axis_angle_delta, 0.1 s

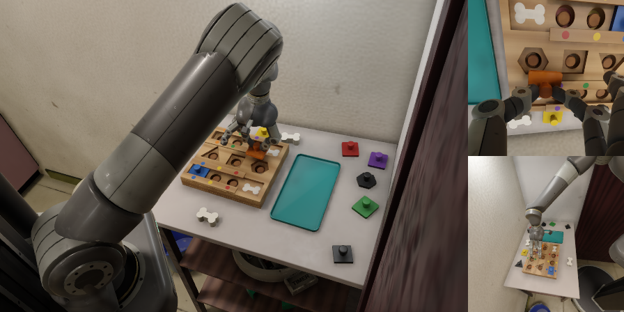R 499 379 100, -7 7 -99, -68 73 10, 15, tips 0 -21 175, 30 95 176, 0 17 177, -30 97 175. Base. Camera 234 -392 914, 16 67 -72, 93 -36 -12

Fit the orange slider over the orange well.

position: 4.0 0.9 -0.9; rotation: -0.04 -0.26 0.97 2.8; gripper: 0.1; thumb: 0.0 1.3 -0.5; index: 0.0 -0.1 0.0; middle: 0.0 -1.9 -0.8; ring: 0.0 -0.2 0.1
base: 0.0 0.0 0.0
